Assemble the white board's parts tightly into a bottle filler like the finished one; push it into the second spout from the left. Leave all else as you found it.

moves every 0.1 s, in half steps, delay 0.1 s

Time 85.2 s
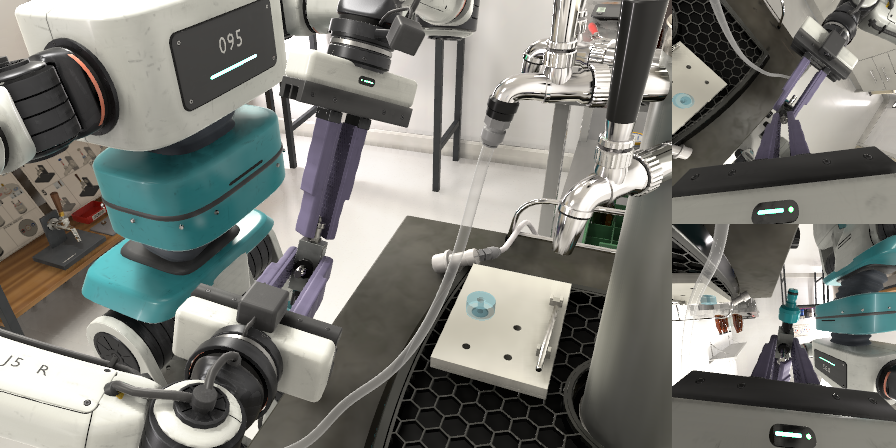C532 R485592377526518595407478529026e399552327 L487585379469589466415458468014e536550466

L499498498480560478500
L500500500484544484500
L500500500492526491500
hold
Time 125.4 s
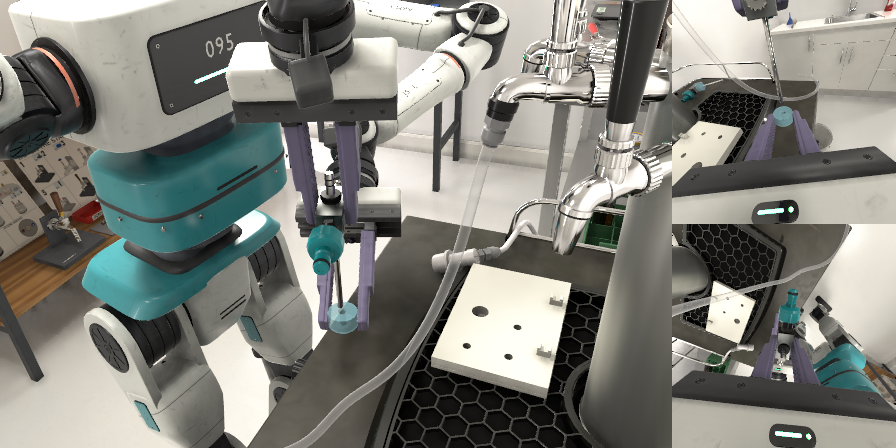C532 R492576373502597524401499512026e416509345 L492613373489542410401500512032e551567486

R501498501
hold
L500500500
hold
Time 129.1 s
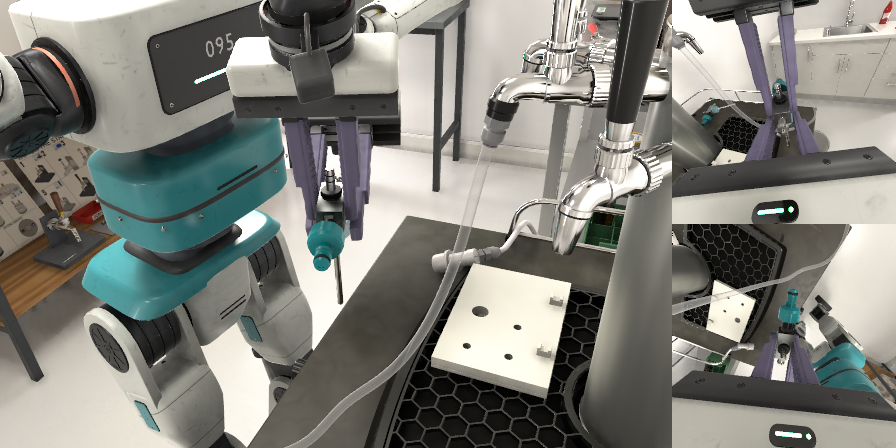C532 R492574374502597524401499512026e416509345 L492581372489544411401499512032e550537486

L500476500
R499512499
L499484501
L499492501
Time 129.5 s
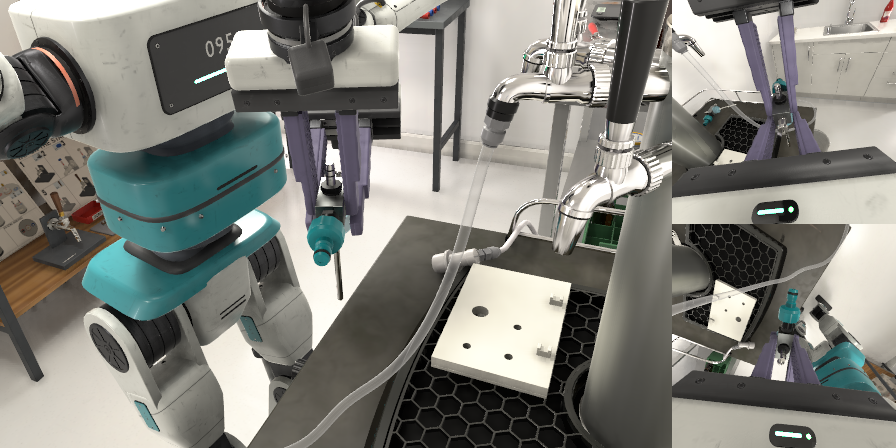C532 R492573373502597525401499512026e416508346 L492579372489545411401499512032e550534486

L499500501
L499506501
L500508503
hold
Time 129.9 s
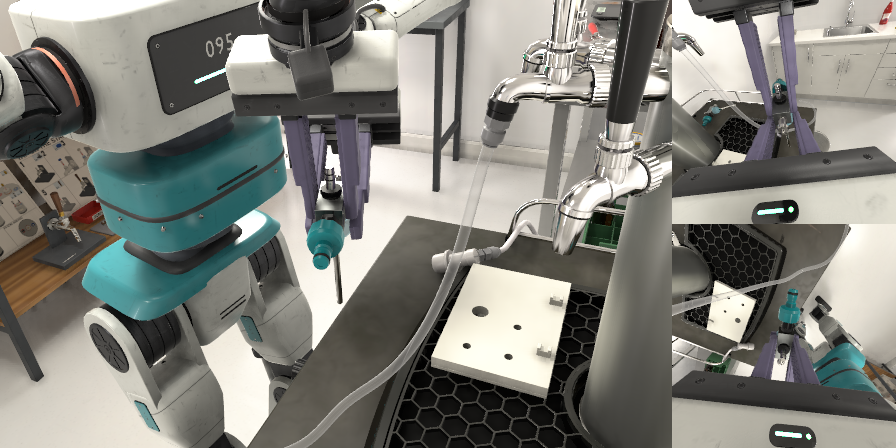C532 R492574373502597524401499512026e416508346 L492581372489543410401499512032e550536486

L500502503
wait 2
L500496503
L500494503
L500488500
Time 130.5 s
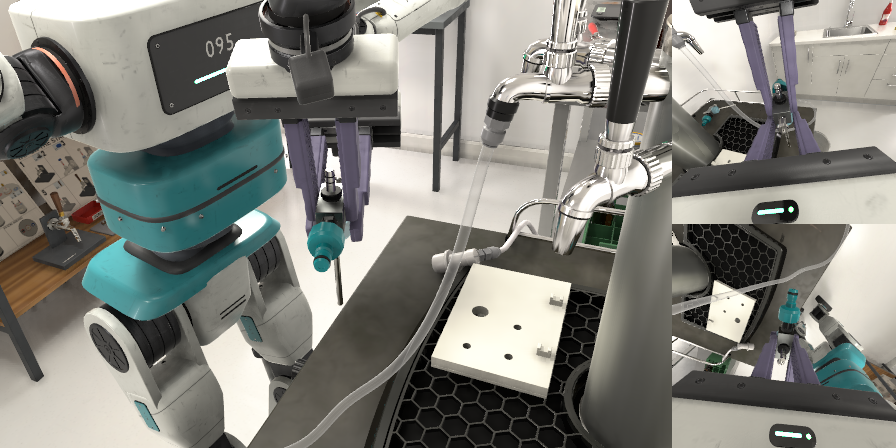C532 R492575374502597524401499512026e416509345 L492581372489543410401499512032e551537486

L500486500
L500482500
L499478501
L499476501
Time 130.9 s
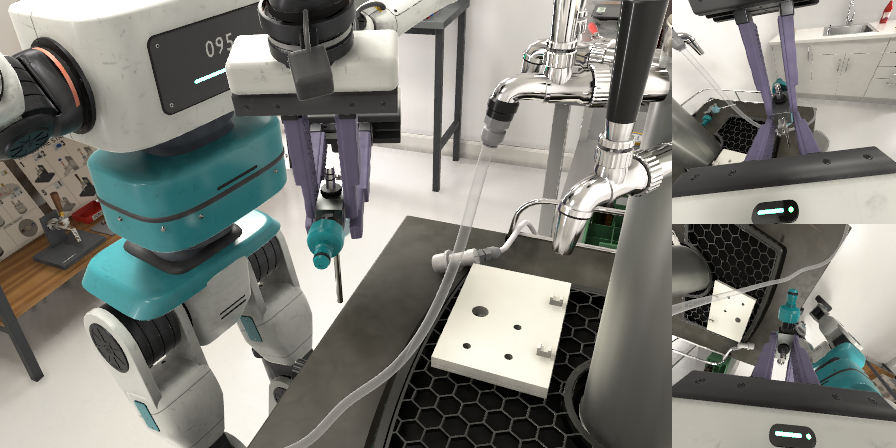C532 R492574373502597524401499512026e416508345 L492580372489544411401499512032e550535486

L500476500
L500478500
hold
L499490501
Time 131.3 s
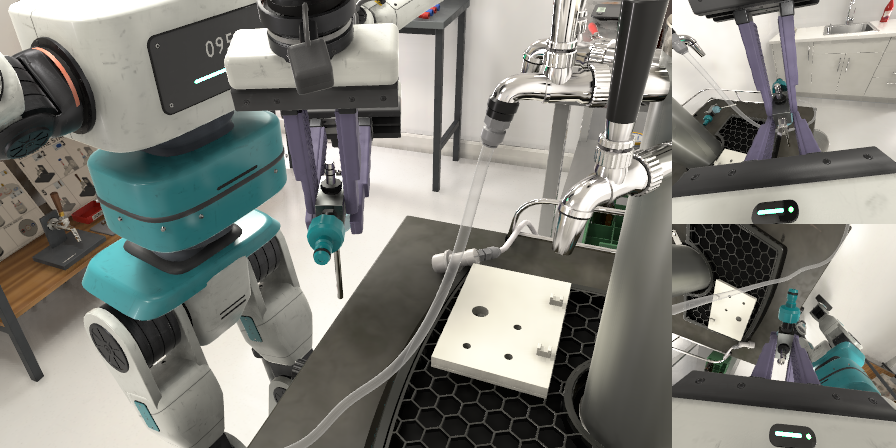C532 R492573374503597525401500512026e416508346 L492579372489545411401499512032e550533486

L499500501
L499506501
L499510501
hold
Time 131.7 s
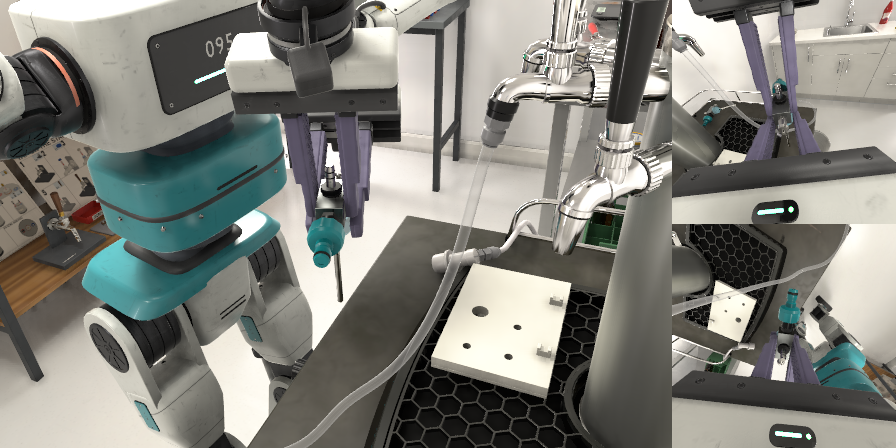C532 R492574373503597524401500512026e416508346 L492580372489544411401499512032e550536486

hold
hold
L500506503
L500510500
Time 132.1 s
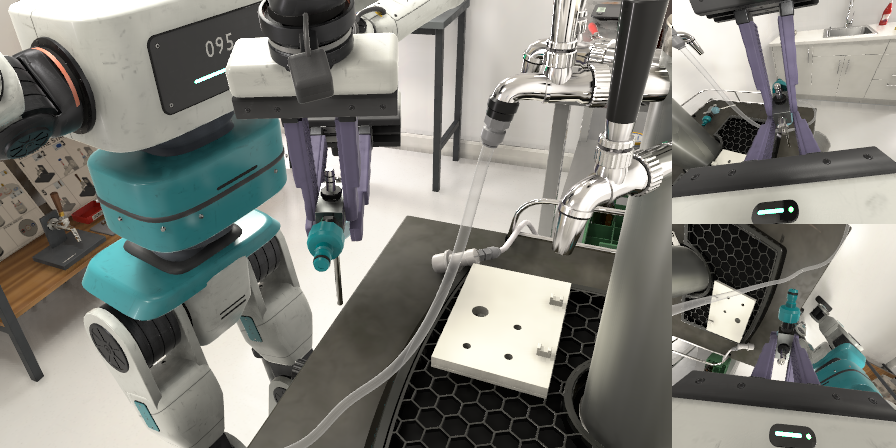C532 R492575373502597524401499512026e416509345 L492581372489543410401499512032e551537486

hold
hold
L500504503
hold
hold
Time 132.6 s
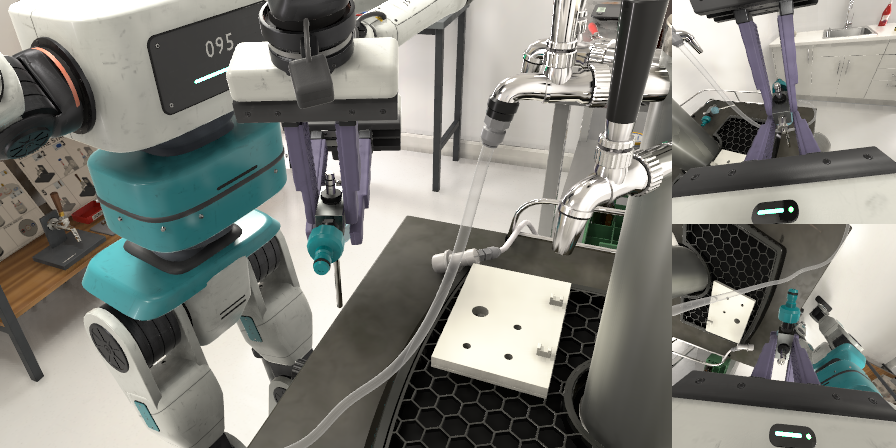C532 R492576373502597524401499512026e416509345 L492582372488542410401499513032e551539486

hold
L500522500
L499542501
L500546500
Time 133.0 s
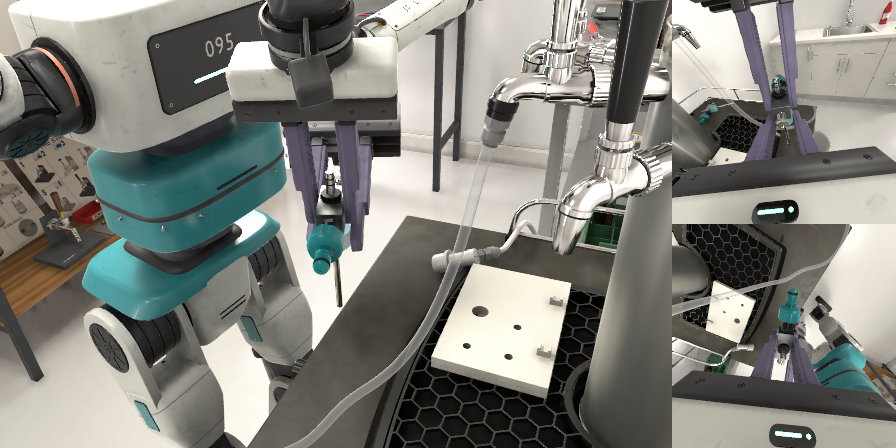C532 R492576373502597524401499512026e416509345 L492585372488543410401499512032e551540485

L500540500
L499524501
hold
hold
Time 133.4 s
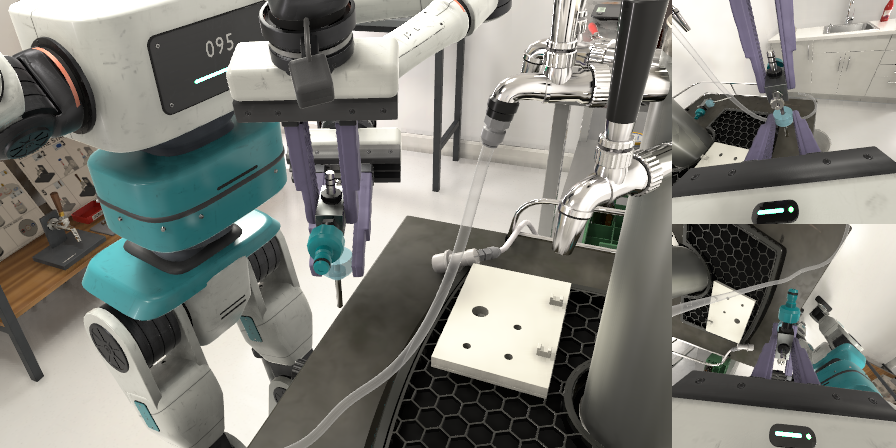C532 R492576373502597524401499512026e416509345 L491592372488542410401499512032e552548484

hold
L501492501501500499500
L501486501504500499500
L500482500
L501480499
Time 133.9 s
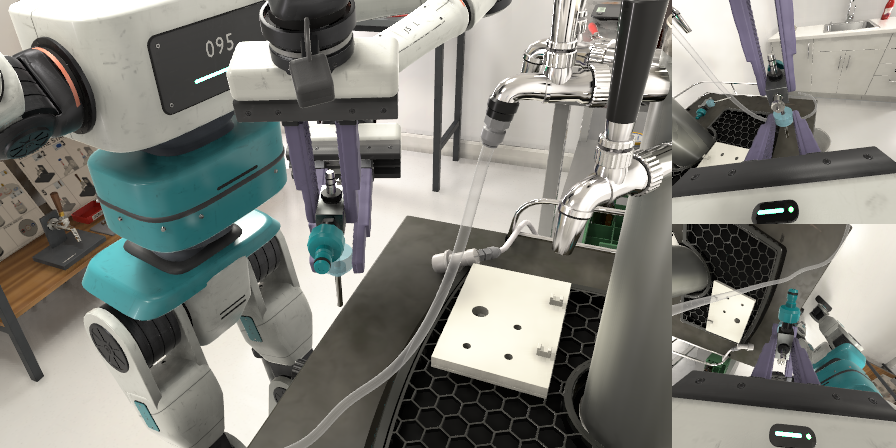C532 R492575373502597524401499512026e416509345 L492591373489544411401500512032e552545484

L501482499
L500486500
L500488500
L500490500
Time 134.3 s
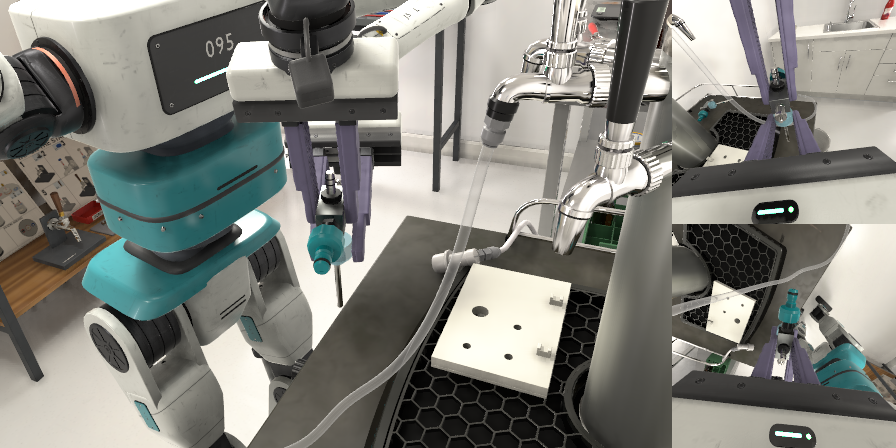C532 R492576373502597524401499512026e416509345 L492587372489544411401499512032e551541485

L500492500
L500492500
L500490500
L500490500
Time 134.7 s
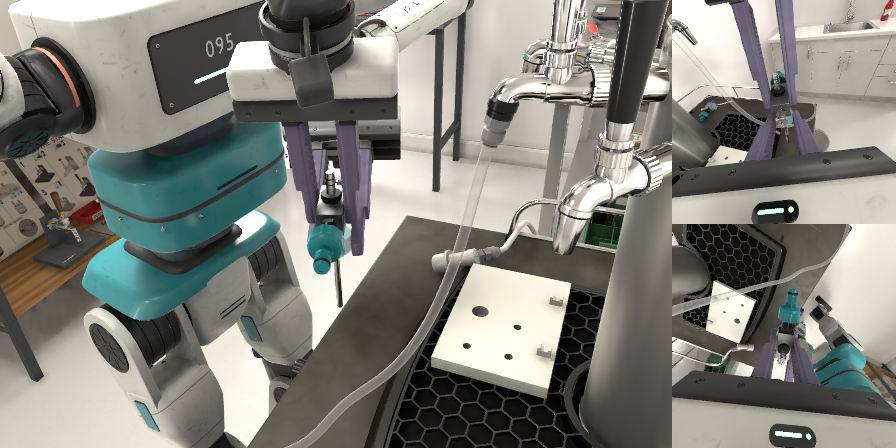C532 R492576373502597524401499512026e416509345 L492585372489544411401499512032e551540485

L500492500
L500494500
L500496500
hold
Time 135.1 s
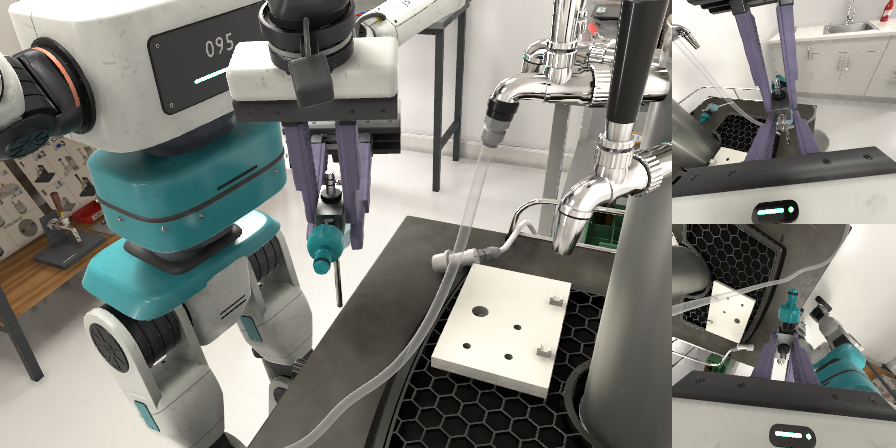C532 R492575373502597524401499512026e416509345 L492583372489544411401499512032e551538485

hold
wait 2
L500496500
L500492500
L500492500
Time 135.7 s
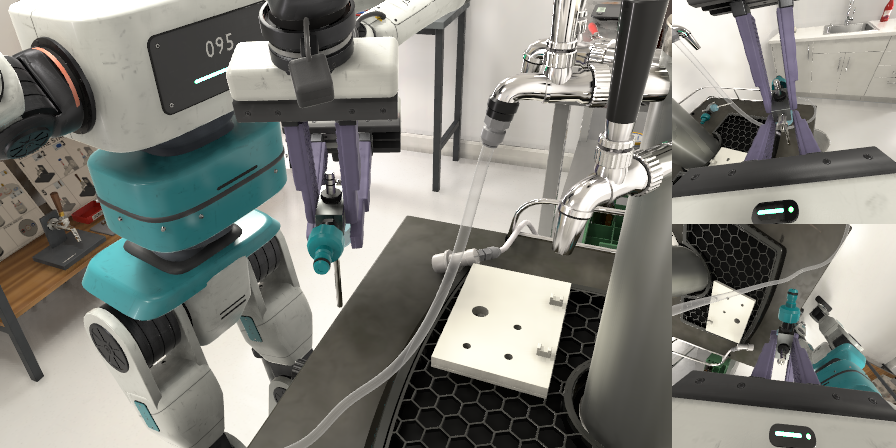C532 R492576373502597524401499512026e416509345 L492583372489544411401499512032e550538485

L500492500
L500492500
L500490500
L500488500
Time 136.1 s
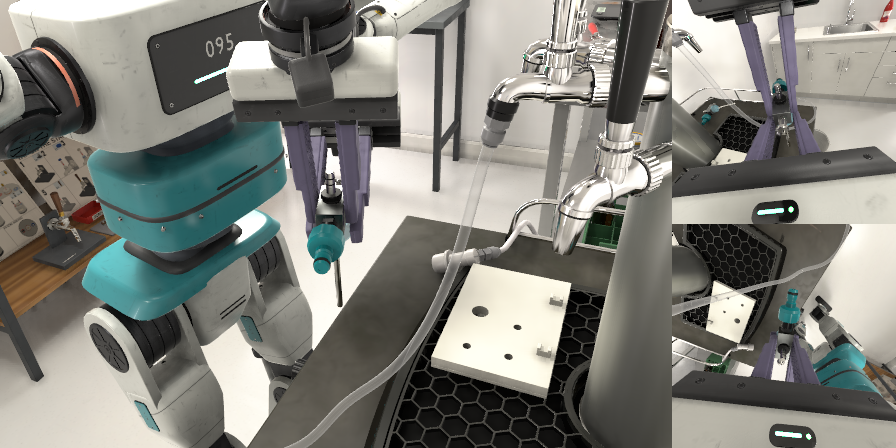C532 R492575373502597524401499512026e416509345 L492581372489545411401499512032e550536485

L500484500
L500482500
L499480499
L499480499
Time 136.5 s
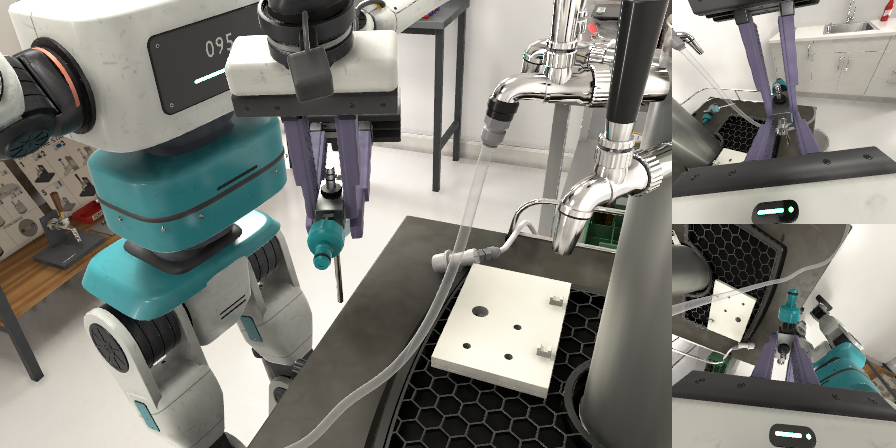C532 R492574374503597525401500512026e416509345 L492580372489545412401499512032e550534486

L499480499
hold
hold
hold
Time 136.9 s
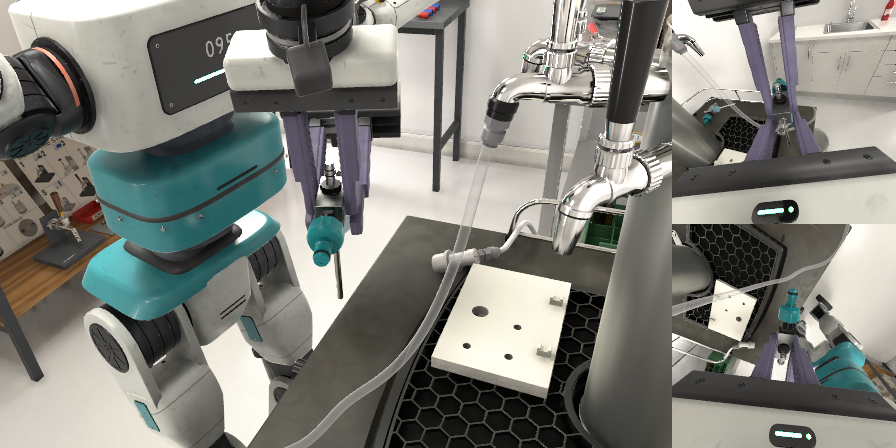C532 R492573373503597525401500512026e416508345 L492579372489546412401499512032e549532486

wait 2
L500482500
L500478500
L499474499
L499474499
L499474499
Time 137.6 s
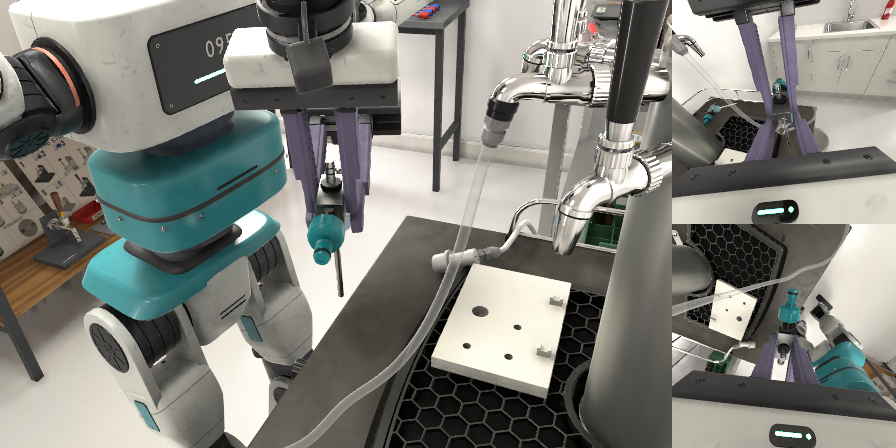C532 R492572373503597525401500512026e416508345 L492578372489547412401499512032e549531486

L499472499493500501500
hold
R497528500497500503500
hold
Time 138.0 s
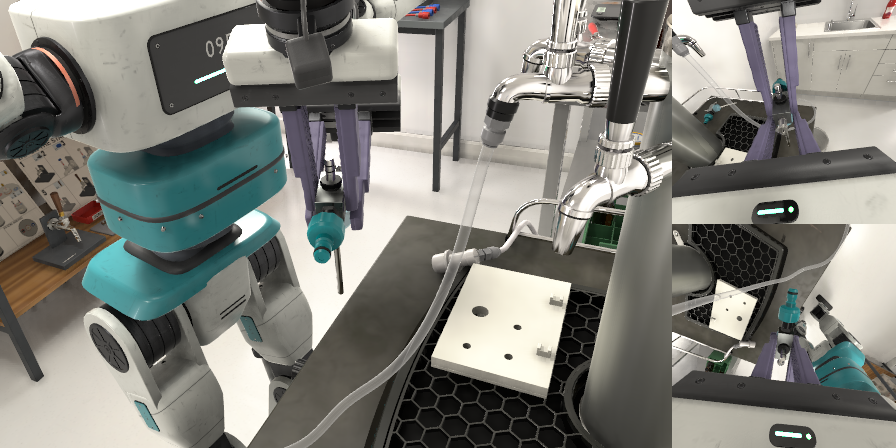C532 R492572373503597525401500512026e416508346 L492578372489547413401499512032e548530486

hold
hold
L499488499
L499500499
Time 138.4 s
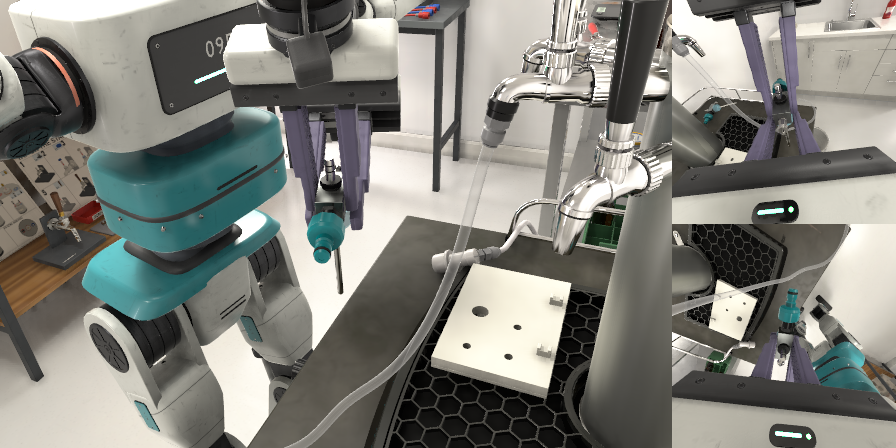C532 R492572373503597525401500512026e416508346 L492578372489547413401499512032e548530486

L500508500
L499512501
L499514501
L499516501
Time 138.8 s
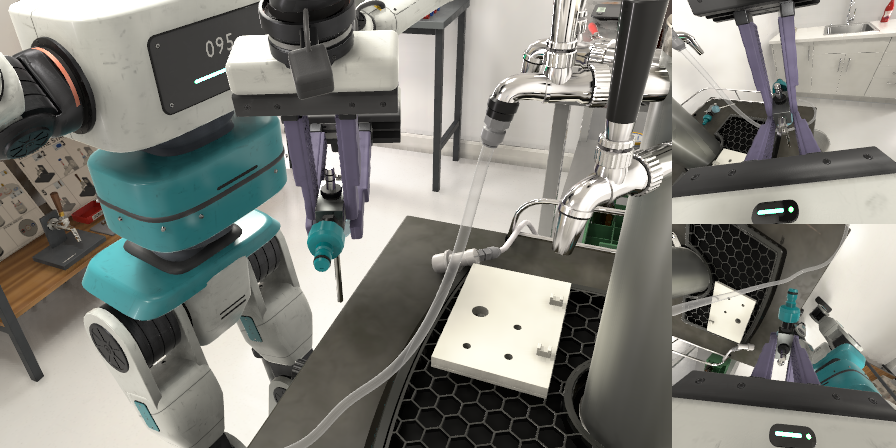C532 R492575373502597523401499512026e416508346 L492581372489544411401499512032e550535485

hold
L501508501
hold
hold
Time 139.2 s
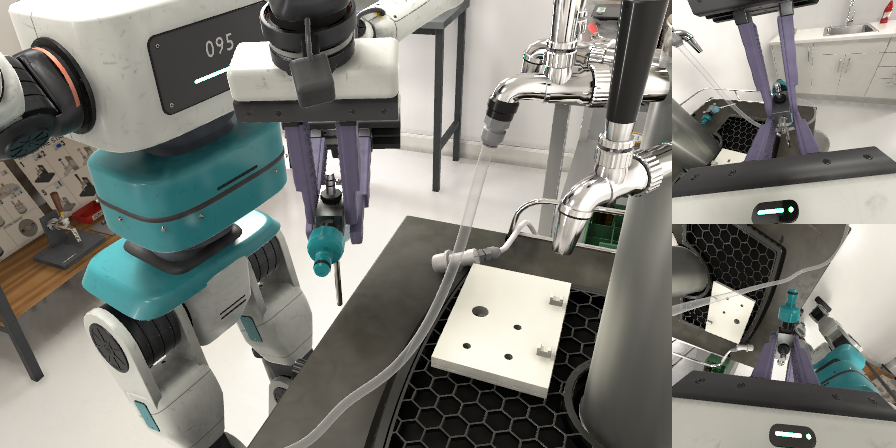C532 R492576373502597524401499512026e416509345 L492582372489544411401499512032e550537485

hold
hold
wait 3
L500506500
L500512500
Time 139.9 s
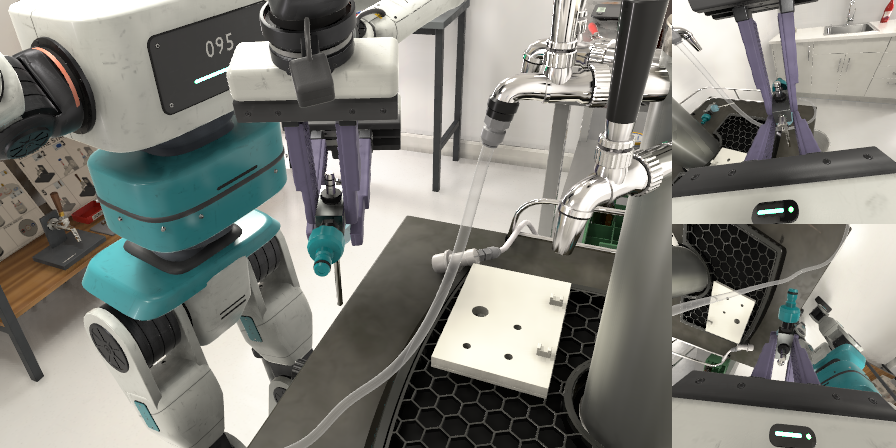C532 R492576373502597524401499512026e416509345 L492582372489544411401499512032e550537485

L500516500
L500514500
hold
hold
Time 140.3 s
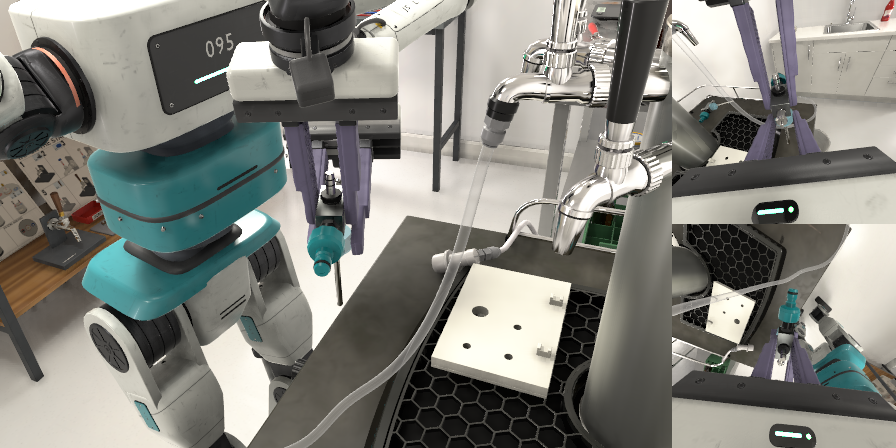C532 R492576373502597524401499512026e416509345 L492585372489544411401499512032e551540485

L500500500
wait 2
L500520500
L500540500
L501558501
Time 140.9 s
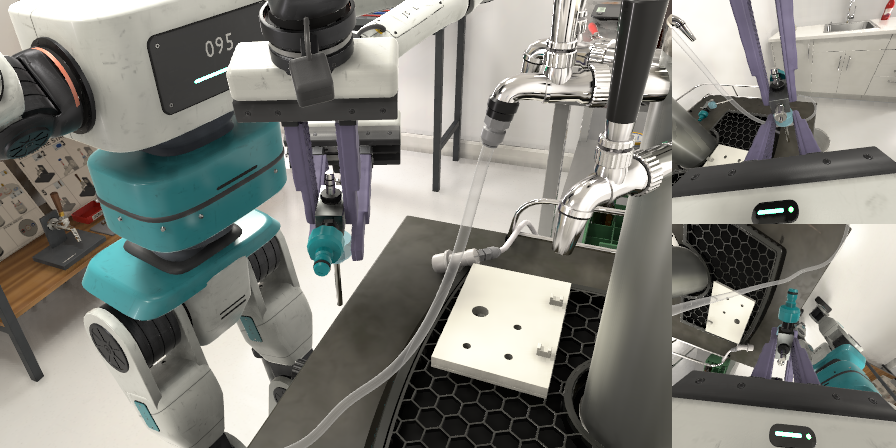C532 R492576373502597523401499512026e416509345 L492588372489544411401499512032e551541484

L501568501
L501574501
L500570500
L499558501
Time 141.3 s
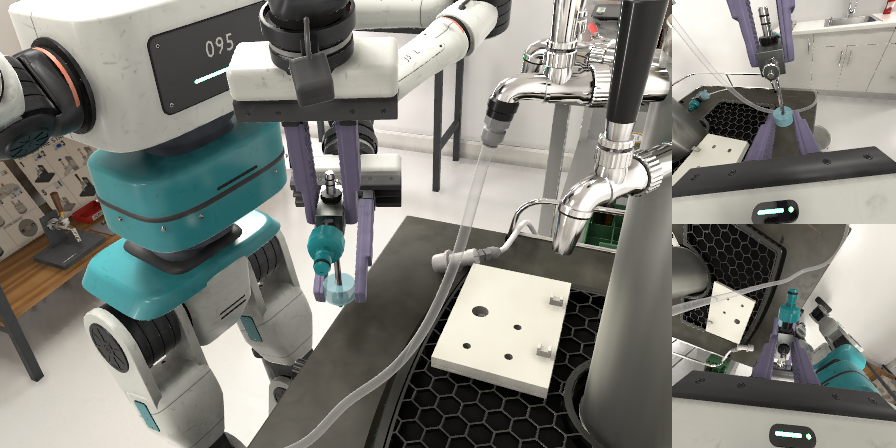C532 R492576373502597523401499512026e416509345 L492603373489544411401499512032e552554484

L500542503
L501522501
L500508500
hold
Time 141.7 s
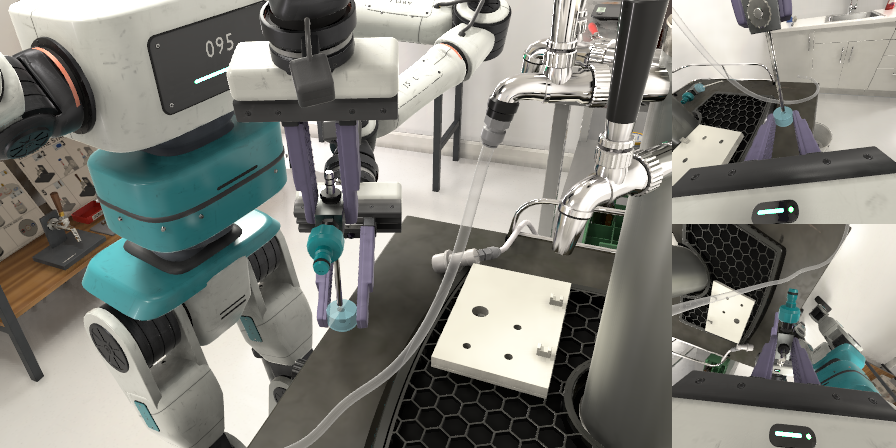C532 R492576373502597524401499512026e416509345 L492611373489544411401499512032e551563484

hold
L499496501
L497494503501500501500
L499494501
L500496500
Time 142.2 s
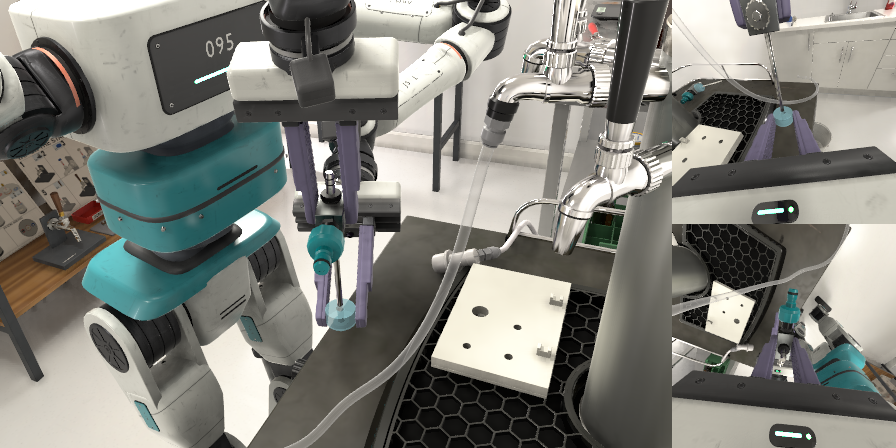C532 R492576373502597524401499512026e416509345 L491611373489545411401499512032e551562484

hold
hold
L500498500
L500496500
L500494500
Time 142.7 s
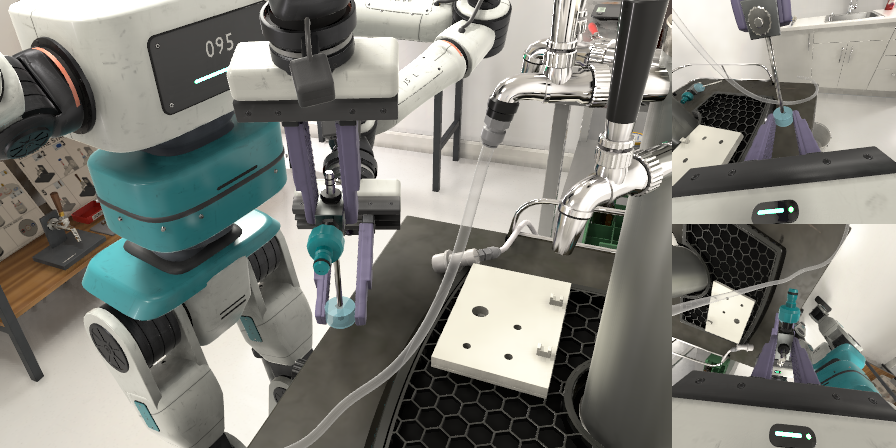C532 R492576373502597524401499512026e416509345 L491610373489545411401499512032e552561484

L500494500
L500492500
L500492500
L500492500
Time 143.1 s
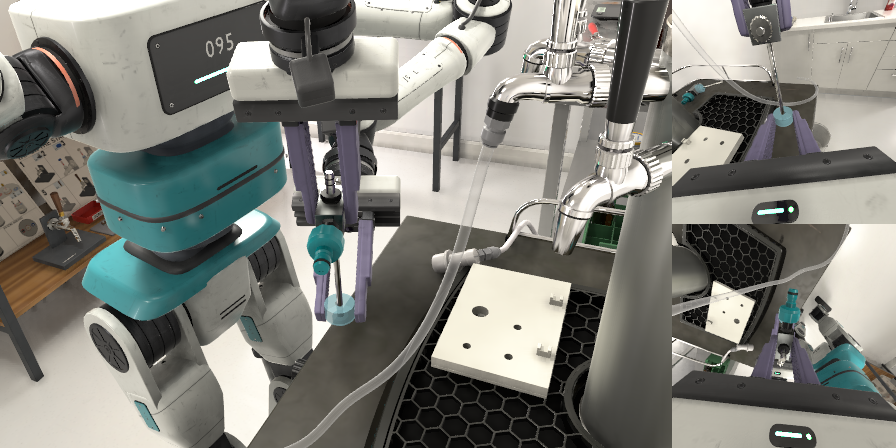C532 R492576373502597524401499512026e416509345 L491609373489545411401499512032e552560483

L500490500
L500488500
L500484500
L500476500
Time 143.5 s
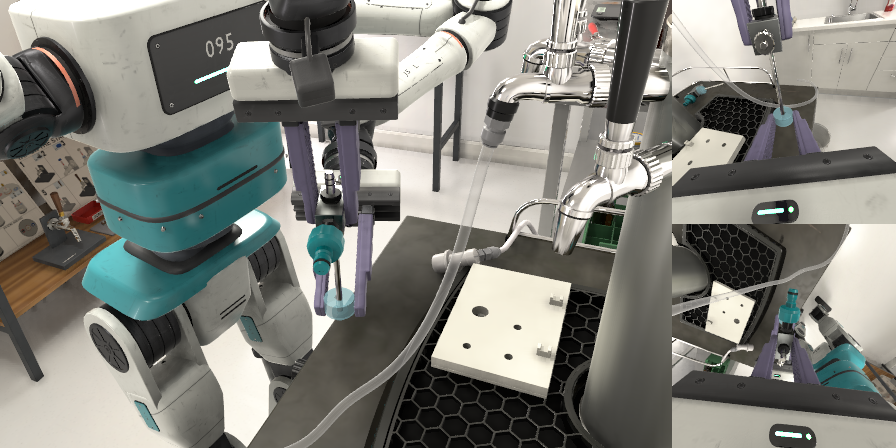C532 R492576373502597524401499512026e416509345 L491606373489545411401498512032e552558483

L500466500
L500456500
L501448499
L500448497
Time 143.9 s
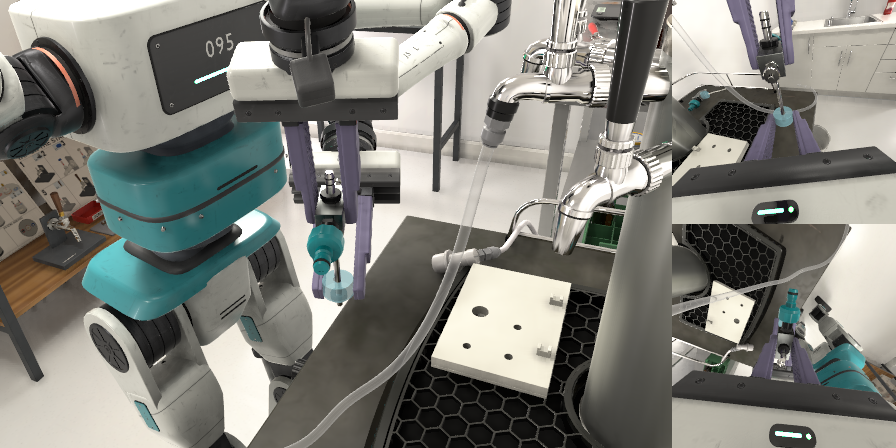C532 R492576373502597524401499512026e416509345 L491599373489545411401498512032e552552484

L499454499
L500464500
L500472500
L500478500499500499500
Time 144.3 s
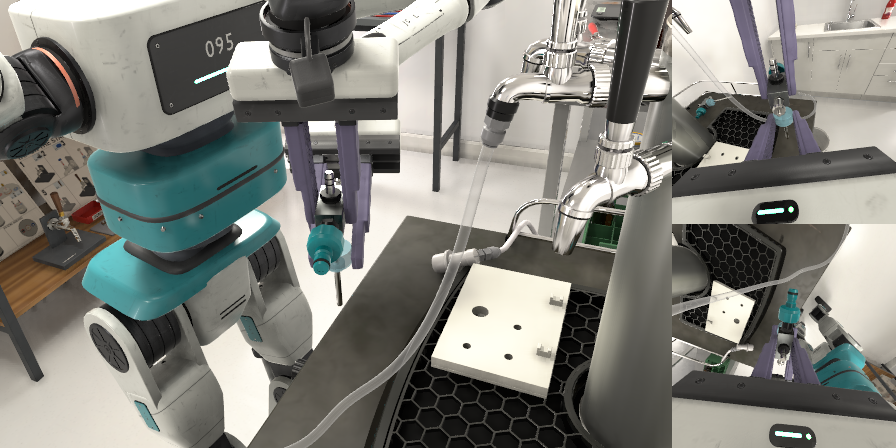C532 R492576373502597524401499512026e416509345 L492589373489545411401498512032e551543484

L500482500
L500484500
L500484500
L500486500
